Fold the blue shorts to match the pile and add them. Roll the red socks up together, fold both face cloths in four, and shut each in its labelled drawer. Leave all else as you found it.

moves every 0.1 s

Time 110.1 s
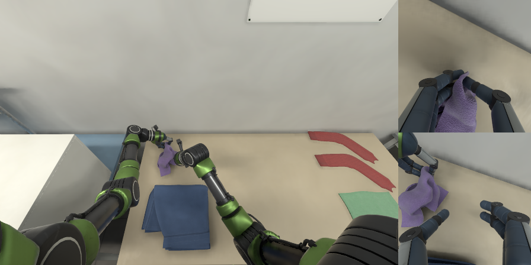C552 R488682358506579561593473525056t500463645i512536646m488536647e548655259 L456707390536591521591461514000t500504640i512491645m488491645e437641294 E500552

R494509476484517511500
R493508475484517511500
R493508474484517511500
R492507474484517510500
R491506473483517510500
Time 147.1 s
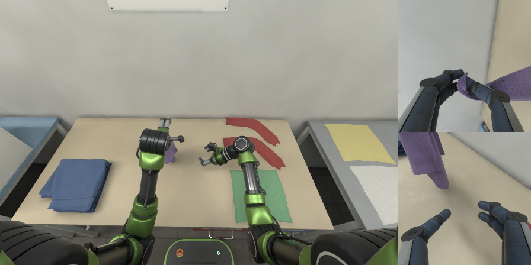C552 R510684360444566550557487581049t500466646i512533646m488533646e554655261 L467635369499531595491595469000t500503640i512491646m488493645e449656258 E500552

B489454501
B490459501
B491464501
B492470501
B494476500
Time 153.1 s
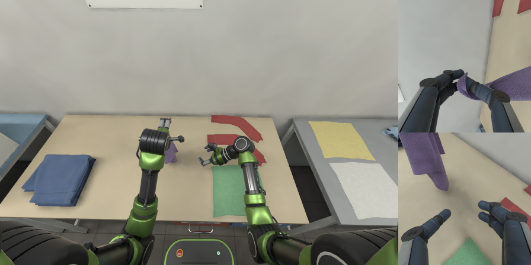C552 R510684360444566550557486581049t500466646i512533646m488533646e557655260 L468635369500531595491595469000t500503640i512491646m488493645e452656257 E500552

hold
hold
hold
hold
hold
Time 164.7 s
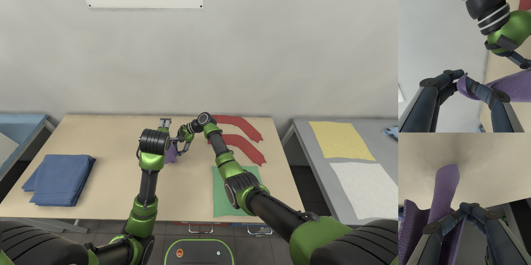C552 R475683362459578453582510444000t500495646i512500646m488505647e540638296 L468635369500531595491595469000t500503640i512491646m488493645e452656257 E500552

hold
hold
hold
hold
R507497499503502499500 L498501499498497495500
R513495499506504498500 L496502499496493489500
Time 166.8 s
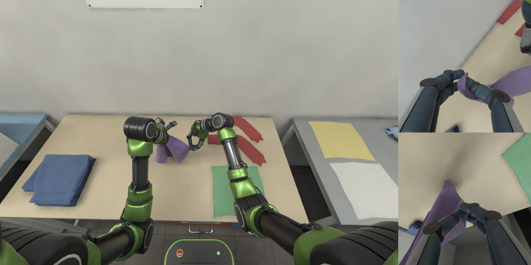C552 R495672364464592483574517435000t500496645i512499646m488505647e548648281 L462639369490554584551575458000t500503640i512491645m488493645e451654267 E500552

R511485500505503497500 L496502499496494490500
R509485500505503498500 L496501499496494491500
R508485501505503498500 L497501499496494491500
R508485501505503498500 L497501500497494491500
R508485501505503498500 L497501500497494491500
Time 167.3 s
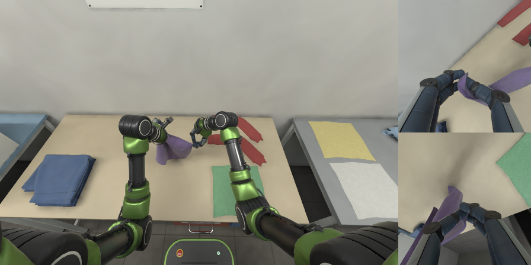C552 R499666365467594492572519433000t500496645i512499646m488505647e549649279 L460640369491560580564565459000t500503640i512492645m488493645e450653268 E500552

R508485501505502498500 L496502500497494492500
R508484501505502498500 L496502499497494491500
R507483501505503497500 L496502499496494491500
R506482501505503497500 L496502499496493490500
R505482501506504497500 L496502500495493489500
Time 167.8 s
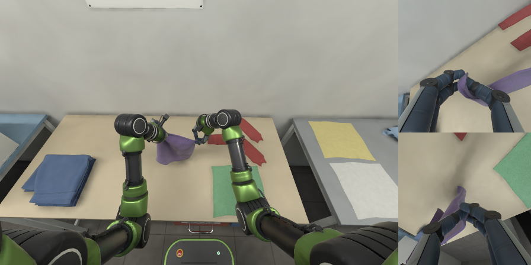C552 R502660366470595500570522432000t500496645i512499646m488505647e549649279 L458642370492565576576553463000t500503640i512492645m488493645e449653269 E500552

R505481501506504497500 L495502500495492488500
R505481501506504497500 L495502500495492488500
R504481502506503497500 L495502499496492488500
R503481502507503497500 L495502499496493488500
R502482502507503497500 L495502499496493488500
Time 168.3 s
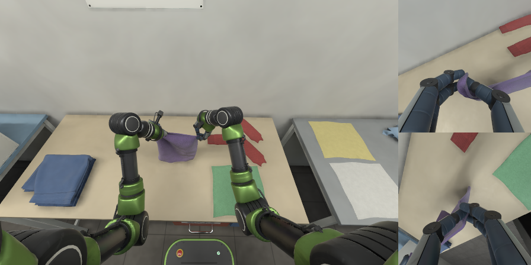C552 R504653367474596509567525430000t500496645i512499646m488505647e549649279 L457643370495571571587537468000t500503640i512492645m488493645e447653270 E500552

R500483501507504497500 L495502500495493488500
R500484501506504497500 L495502500495492489500
R500484501506504497500 L496502500495492489500
R500485501506503498500 L496502500496492489500
R500488501 L497502499497495492500
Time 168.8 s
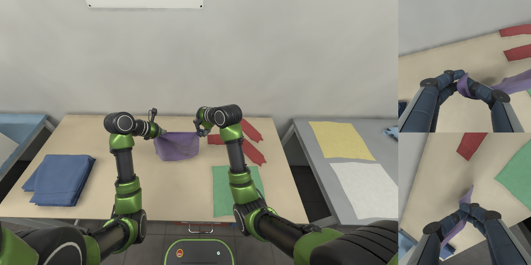C552 R504647368479596518565528429000t500496645i512499646m488505647e547649279 L455644370499575566594522475000t500503640i512492645m488493645e445653271 E500552

R500493500503501499500
hold
hold
hold
hold
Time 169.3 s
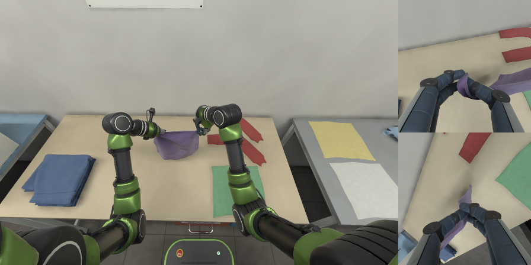C552 R504645369480596522564529429000t500496645i512499646m488505647e547649279 L454645370502577564596517478000t500503640i512492645m488493645e445653271 E500552

hold
hold
hold
hold
hold
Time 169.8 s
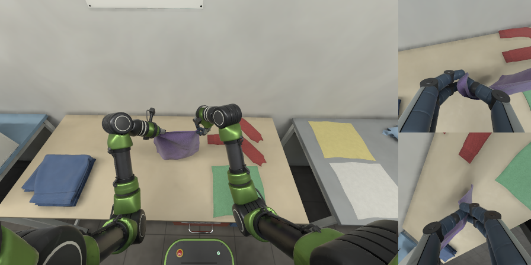C552 R504645369480596522564529429000t500496645i512499646m488505647e547649279 L454645370502577564596517478000t500503640i512492645m488493645e445653271 E500552

hold
hold
hold
hold
hold
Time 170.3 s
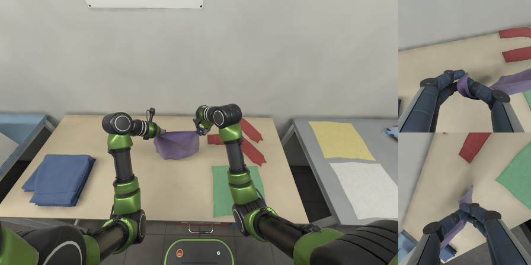C552 R504645369480596522564529429000t500496645i512499646m488505647e547649279 L454645370502577564596517478000t500503640i512492645m488493645e445653271 E500552

hold
hold
hold
hold
R501504502500499499500 L501503502497494496500
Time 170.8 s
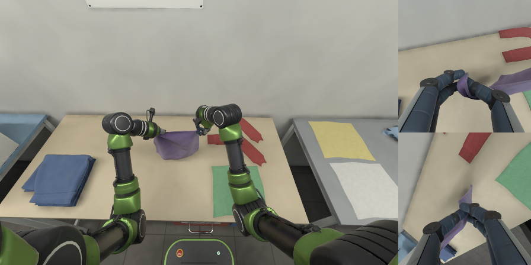C552 R504645369480596522564529429000t500496645i512499646m488505647e547649279 L454645370501577564596517478000t500503640i512492645m488493645e445653271 E500552

R502508506501497498500 L502507506494489492500
R502512509501496497500 L502510509491485490500
R502513510501495497500 L502512511490483489500
R502513510501495497500 L502513510490483488500
R502513509501495497500 L502513509490483488500
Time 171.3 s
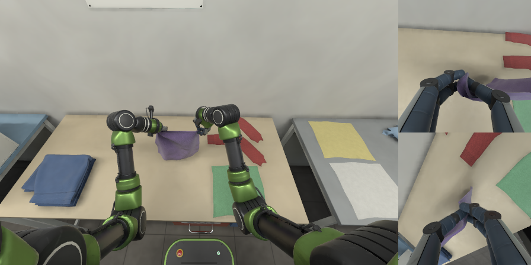C552 R505650373483596521570527434000t500496645i512499646m488505647e547648280 L455650374500584554600501497000t500503640i512492645m488493645e445652273 E500552

R501513501502495497500 L502512502491484490500
R501513493502495497500 L501512494492486492500
R500513487502495497500 L501513487493487493500
R500513484502496497500 L501513484494488494500m500519490
R500513483502496498500 L501513484494488494500
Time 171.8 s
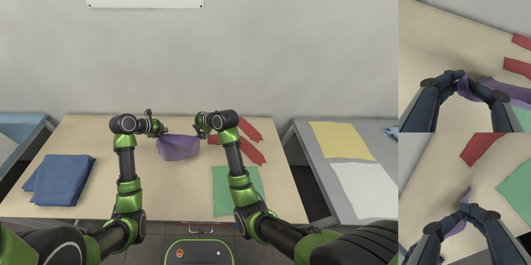C552 R505655370485596523575526439000t500497645i512498645m488505647e548650277 L455655371500589545598491517000t500503640i512492645m488493645e445653271 E500552

R500514483502496498500 L500513484494488494500
R500514483502496498500 L500513484494488494500
R500514483502496497500 L500513484494488495500
R500514483502496497500 L500514483495490496500
R500515482501496498500 L500515482496492497500t500482490
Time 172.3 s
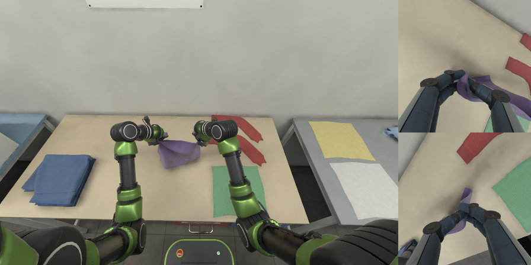C552 R504661364487596524579525444000t500497645i512498645m488505647e550653269 L455661365501593538593486533000t500503640i512493645m488493645e446655264 E500552

R500515481501496498500 L500515481497493498500
R500516481500497498500 L500515481498494498500
R500516481500497498500 L500516481498495498500
R500516481500497498500 L500516481498495498500i500519490
R500516481501497498500 L500516482498495498500
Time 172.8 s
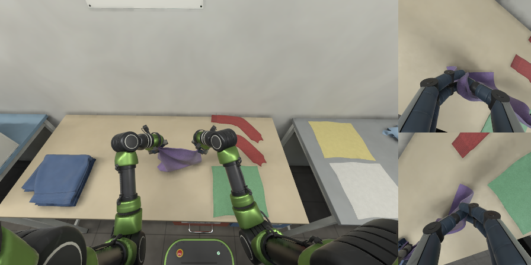C552 R504668357489596524582523448000t500497645i512498645m488505647e552655262 L455667358500594535590485541000t500503640i512492645m488492645e447656255 E500552

R500516481501497498500 L500516482498494498500
R500516481500497498500 L500516482498494498500
R500516481500497498500 L500516481498494499500
R500516481500497498500 L500516481498495499500
R500516481500497498500 L500516481498495499500
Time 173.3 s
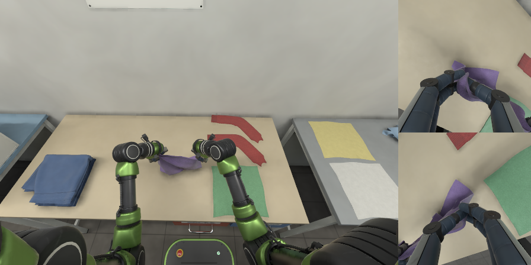C552 R504674350491597524585521451000t500497645i512498645m488505647e554656254 L455674351500595532586484548000t500502640i512492645m488492645e448657246 E500552

R500516481500497498500 L500516481498495498500
R500515482500497498500 L500515482498495498500
R501511487 L500511487
hold
hold
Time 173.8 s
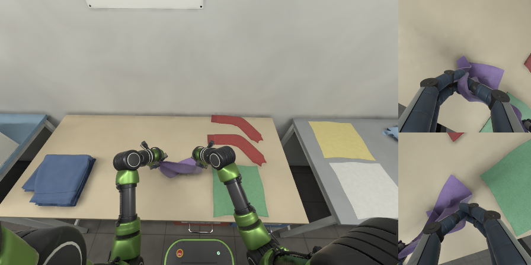C552 R504679345492597524587519454000t500497645i512498645m488505647e556657248 L454679346500595530584483552000t500502640i512492645m488492645e449657239 E500552

R500501498
hold
L500499499500499500500
L500499498
hold
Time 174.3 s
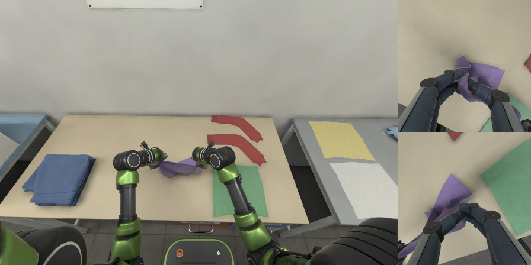C552 R504679344492597524587519454000t500497645i512498645m488505647e556657248 L454679346500595530583483553000t500502640i512492645m488492645e449657239 E500552

hold
R500504494501499499500 L500505494499499499500
R500510488501498499500 L500510488498497499500
R500514483501497498500 L500514484498495498500
R500515482501497498500 L500515481498495498500
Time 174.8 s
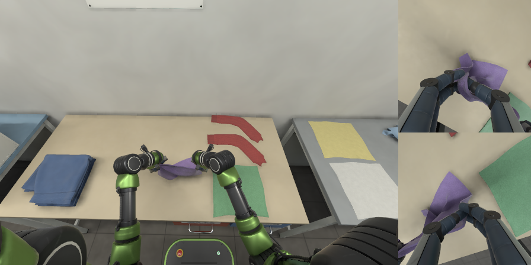C552 R504682341493597525588518456000t500497645i512498645m488505647e557657245 L454682342500596528581483556000t500502640i512492645m488492645e449657235 E500552

R500516481500497498500 L500515481498495498500
R500516481500497498500 L500516481498495499500
R500517481500497498500 L500516482498495499500
R500516482500497498500 L500516482499496499500
R500516481500497498500 L500516481
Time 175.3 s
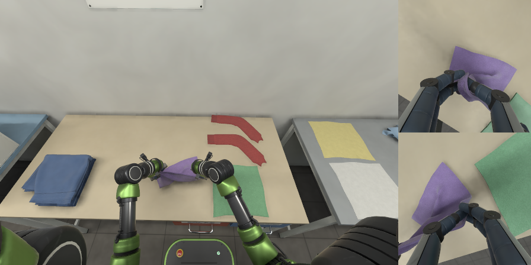C552 R504688335495597524590515459000t500497645i512498645m488505647e560657239 L454688336501597526577483561000t500502640i512492645m488492645e450656227 E500552

R500516482500497498500 L500516481500498499500
R500516481500497498500 L500516481500498500500
R500516481500497498500 L499516481499497500500
R500516481500497498500 L499516482
R500516481500497497500 L500517481499498499500
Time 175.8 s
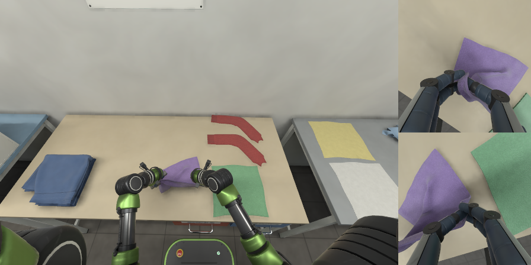C552 R504696327497597524592512463000t500497645i512498645m488505647e564657233 L454696328500597525575483564000t500502640i512492645m488492645e451654219 E500552

R500516482 L500516481500498499500
R500516481500498498500 L500517481500498499500
R500516481500497498500 L500516482500498500500
R500516481500497497500 L500516482500497500500
R500517482500497497500 L500516481
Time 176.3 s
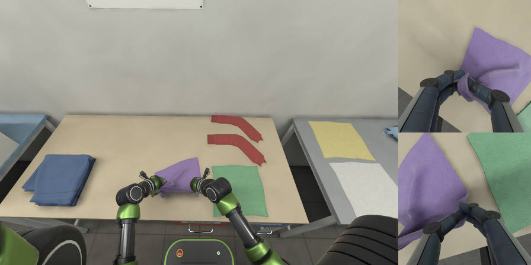C552 R504702321499597524594509466000t500497645i512498645m488505647e567656229 L454702322500597525573483566000t500502640i512492645m488492645e453652211 E500552

R500516482 L499516481499498499500
R500516482500498499500 L499516482
R500515482500498499500 L499515482
R500514483500497499500 L500514482500499500500
R500514482 L500514483
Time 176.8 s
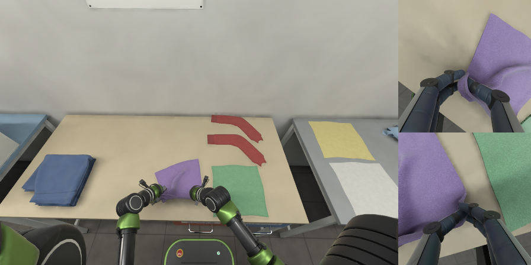C552 R504708314501597524595507469000t500497645i512498645m488505647e571655225 L454708315501597524572483567000t500502640i512493645m488492645e454649205 E500552

R499514483500498500500 L500513483
R500513483500498500500 L500513484
R500510488 L500509488
hold
L500502497
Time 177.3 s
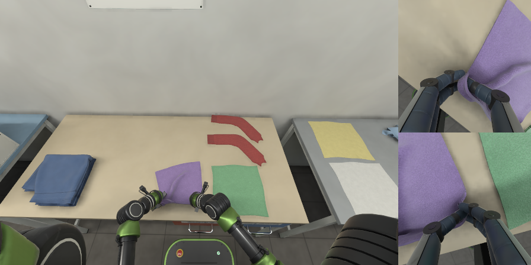C552 R504713309500597524595507471000t500497644i512498645m488505647e574654223 L453712310500597524572483568000t500502640i512492645m488492645e456647201 E500552

hold
R500500499i500481488
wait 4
L500500501
hold
hold
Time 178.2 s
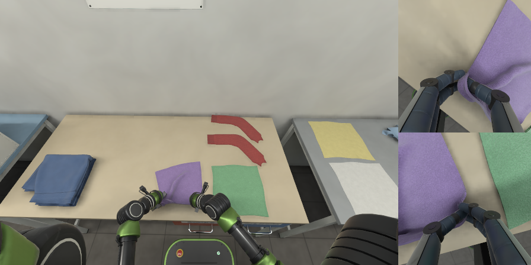C552 R504713308500597524596507471000t500497644i512498645m488505647e575654223 L453713309500597524572483568000t500502640i512492645m488492645e456647201 E500552

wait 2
Rt500524485i500485490m500478488 L499500499499500501500t500486492i500516492m500516491
Rt500507494i500500497m500493495 Lt500500499i500503497m500503497
R500500499t500487500i500518501m500511499 L499499499498500502500t500517504i500488501m500488500
Rt500480501i500523501m500515499 L499499499498500502500t500523505i500483501m500483501
Rt500477502i500519502m500519500 L500499499498500503500t500524505i500482502m500482502
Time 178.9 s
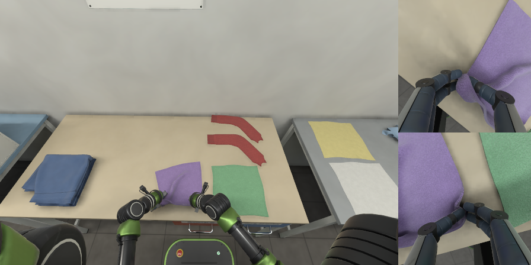C552 R504713308500597524596507471007t500488644i512511646m488512646e575654223 L453713309499597523572485568015t500515643i512484645m488484645e455647201 E500552

R500500499t500486501i500512501m500513500 L500500499498500503500t500512502i500490501m500490501
Rt500495500m500506500 L500500499497500503500t500504501i500497501m500497501
Rt500500501m500501500 Lt500499500
R501500499 L500500499497500502500t500499500i500501500m500501500
R501500498t500498500i500503500m500502500 L499500499497500503500t500501500i500499500m500499500
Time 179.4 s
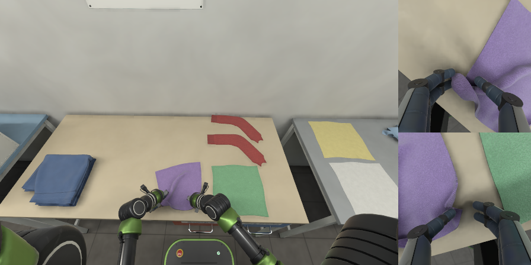C552 R504713308500597524596507471031t500475645i512523647m488524646e575654223 L453713309496598520572490568035t500527646i512475647m488474647e453647202 E500552

R503499496i500503500 L497499496496500504500
R505499494499500499500 L494499493495500505500
R507499493 L493499490494499505500i500499500
R507500492498500500500 L492499489493499506500
R508500492 L492499488493499506500
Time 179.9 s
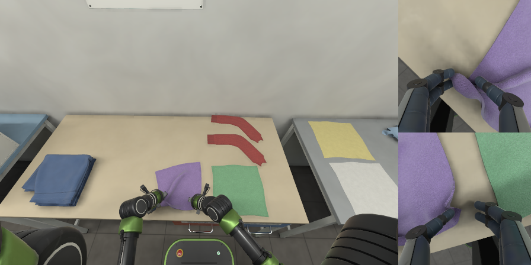C552 R506713306501597523596506471036t500473645i512526647m488526646e576653221 L451713306489599512572499569037t500528646i512473647m488474647e452648202 E500552

R508500491498500500500 L491498489493498506500
R508499491 L491498489493498506500
R508499491498500500500 L491499489493498506500
R508499492 L491499489493499506500
R508500492498500500500 L491499489493499506500
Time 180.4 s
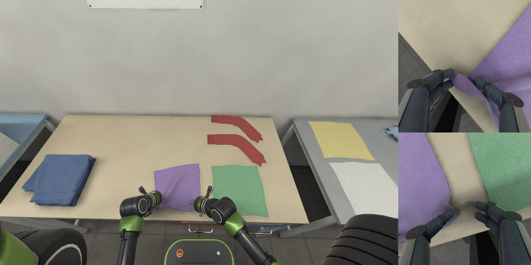C552 R509713302500598521596506471036t500473645i512526647m488526646e578652218 L447712302481598503570512570037t500528646i512473647m488474647e451648202 E500552

R508500492 L492499489493499506500
R508499491498500500500 L492499488493499506500
R508499491498500500500 L492499488493499506500
R508498492t500495500i500505500m500505500 L491497490493499506500t500504500i500496500m500496500
R510490496t500493500i500507500m500507500 L492490498495502504500t500506500i500494500m500493500
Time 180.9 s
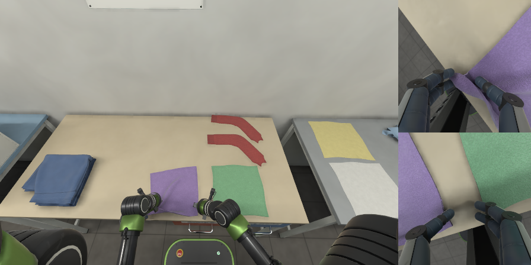C552 R512712299500598518596505471038t500472645i512527647m488527646e579650215 L443712297473596493568524569039t500529646i512473647m488473647e449648203 E500552

R513480501 L492481506496506502500
R515473504 L492474512498509501500
R516470505 L492471515498510500500
R516469505 L492470517499510499500t500501500
R515470505 L493471516499510499500
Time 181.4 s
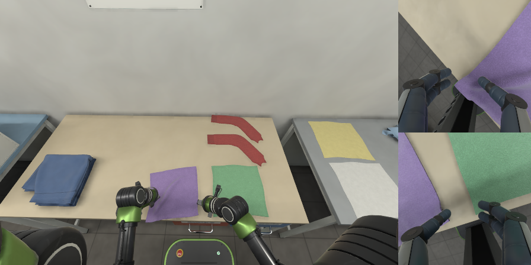C552 R517704300500598518596505471049t500466645i512533647m488533646e577649210 L441704300471595492574528562049t500533646i512468647m488467647e451651209 E500552

R510478504 L495479512
L497488506499504500500
R502495501
hold
L500499500
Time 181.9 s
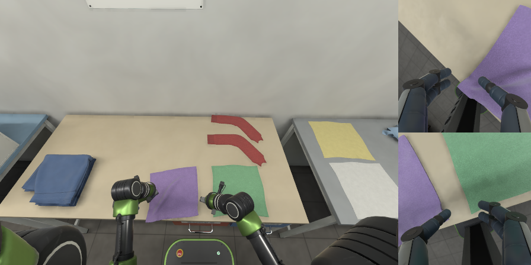C552 R520697301500598518596505471049t500466645i512533647m488533646e575649209 L439697304471595494578528556050t500534646i512468647m488467647e452652213 E500552

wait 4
R500500500
hold
hold
B502497500
B509488500
B518475499
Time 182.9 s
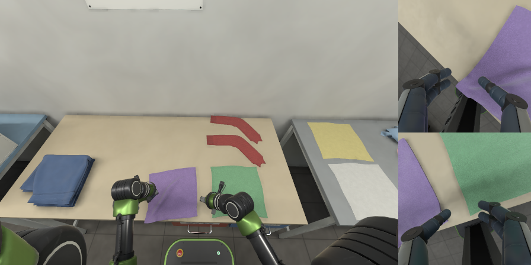C551 R521697302501598518596504471049t500466645i512533647m488533646e576649210 L440697305471596494578527556050t500534646i512468647m488467647e453652214 E500552

R503501503499500500500 B526464499
B532457498
B534455498
B531457499
B526464499
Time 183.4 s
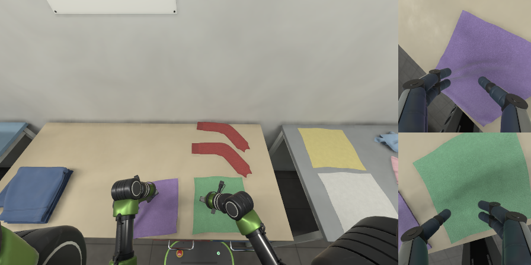C552 R519698301501599517596505471049t500466645i512533647m488533646e571650207 L438697303470595493578528556050t500534646i512467647m488467647e448652210 E500552

B519475499
B509488499
hold
B500500500
B501499500
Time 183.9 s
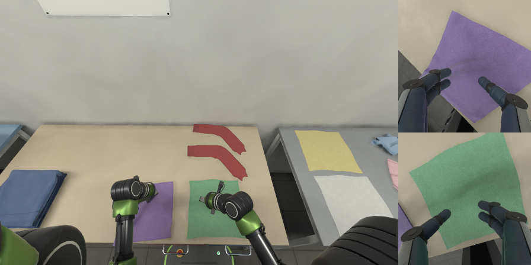C552 R520697302501598518596504471049t500466645i512533647m488533646e576650211 L439697304471595494578528556050t500534646i512467647m488467647e453652214 E500552

B502498500
B502497500
B503495500
B504495500
B504495500
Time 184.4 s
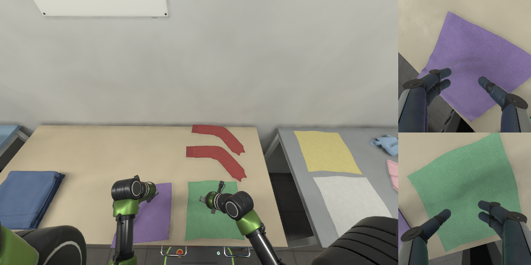C552 R520697301501598517596504471049t500466645i512533647m488533646e575650210 L439697304471595494578528556050t500534646i512467647m488467647e451652213 E500552

B504495500
B504494500
B505493500
B506492500
B506492500
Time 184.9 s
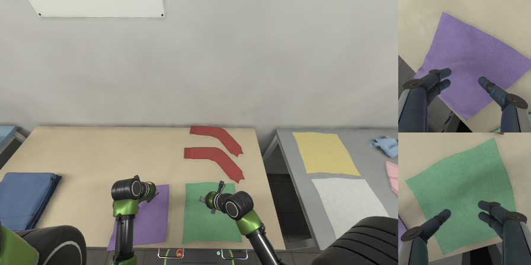C552 R520697301501598517596504471049t500466645i512533647m488533646e575650210 L439697304471595494578528556050t500534646i512467647m488467647e451652213 E500552

B506492499
B506492499
B506492500
B506492500
B506491500
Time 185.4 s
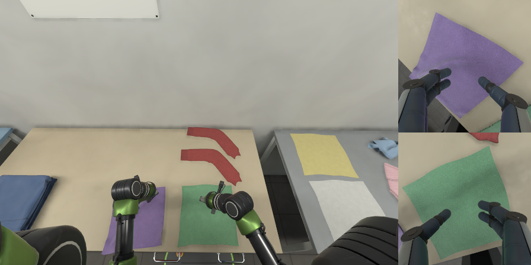C552 R520697301501598517596504471049t500466645i512533647m488533646e575650210 L439697304471595494578528556050t500534646i512467647m488467647e451652213 E500552

B506491500
B506491500
B507491499
B507492499
B506492500
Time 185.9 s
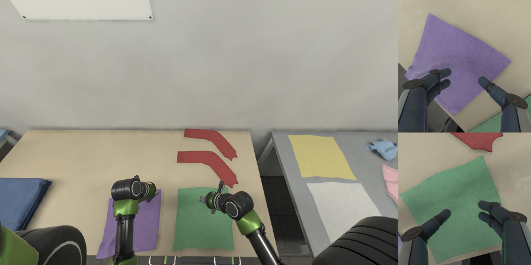C552 R520697301501598517596504471049t500466645i512533647m488533646e575650210 L439697304471595494578528556050t500534646i512467647m488467647e451652213 E500552

B505492500
B505493500
B505493500
B505493500
B505494500
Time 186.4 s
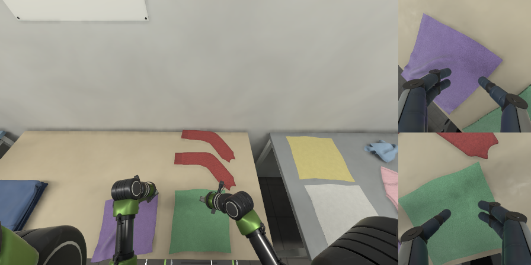C552 R520697301501598517596504471049t500466645i512533647m488533646e575650210 L439697304471595494578528556050t500534646i512467647m488467647e452652213 E500552

B504495499
B503495499
B503496500
B503497500
B502498500
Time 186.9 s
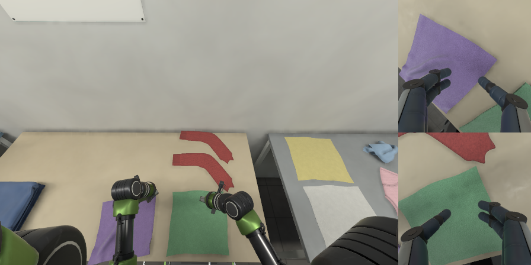C552 R520697301501598517596504471049t500466645i512533647m488533646e575650210 L439697304471595494578528556050t500534646i512467647m488467647e451652213 E500552

B501498500
hold
hold
hold
hold
hold
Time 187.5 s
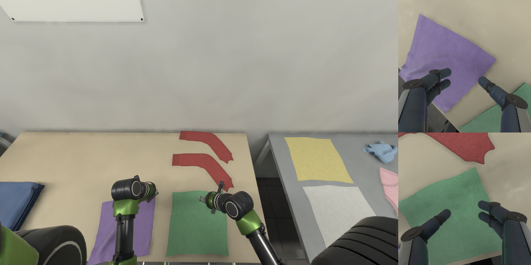C552 R520697301501598517596504471049t500466645i512533647m488533646e575650210 L439697304471595494578528556050t500534646i512467647m488467647e452652213 E500552

hold
hold
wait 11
R500506513499504500500t500505500i500495500m500495500 L503508518502504500500t500495500i500505500m500506500
R500511526498507500500 L506516538504508499500
R501515538497510500500i500495500 L508522554506511499500t500495500i500505500
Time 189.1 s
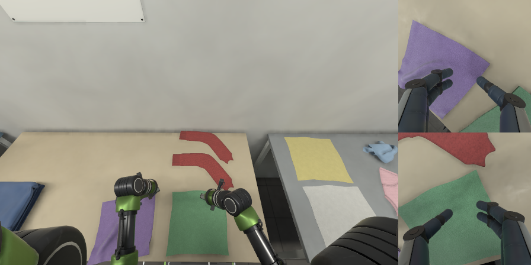C552 R520699306502599516594504467042t500470645i512529647m488529646e573651213 L440700311471596497581526553042t500530646i512471647m488471647e451653217 E500552

R502516543497511500500t500503500 L510523560507512499500t500493499i500506499m500506499
R503515544497511501500t500510497i500492498m500493498 L512522562507513499500t500499500i500501500m500501500
R504514543497512501500t500503500i500497500m500498500 L514520562508513499500
R506512543497512501500t500498501i500501500m500500501 L515517561508512499500m500499500
R507510543498512500500 L516515562508512499500
